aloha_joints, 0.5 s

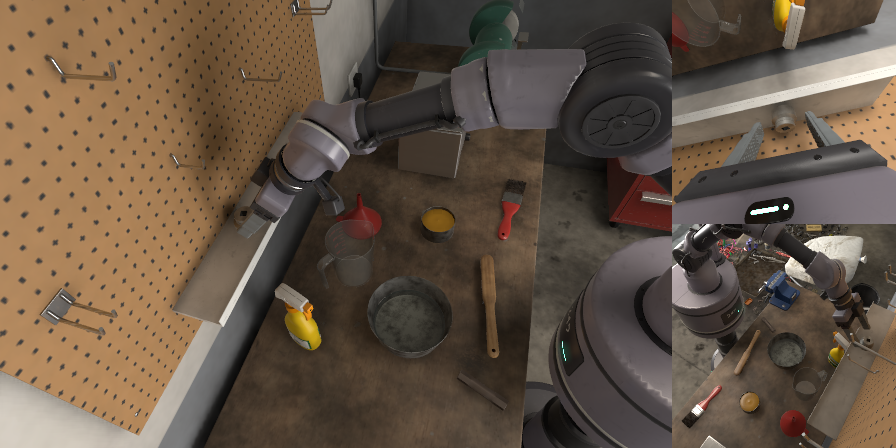R joints -4 41 72 -14 33 0, 750 43 396, 62 0 -79, 0 100 0, 72. Torso joints 337. Camera 396 435 965, 28 -55 -78, -94 -33 -11
[-0.077, 0.722, 1.253, -0.243, 0.584, -0.007, 0.66, 0.337]

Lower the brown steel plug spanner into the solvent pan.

[-0.079, 0.466, 1.620, -0.186, 0.623, -0.005, 0.47, 0.337]
